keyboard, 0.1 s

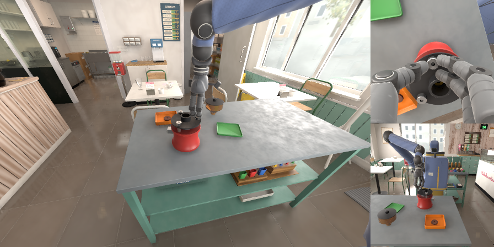R 62 297 526, 0 100 0, -36 0 -93, 13, tips 0 -19 177, 15 17 178, -15 17 178. Camera 1335, 0 57 82, 100 0 0

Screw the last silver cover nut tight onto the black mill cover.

> a1 q11 x1
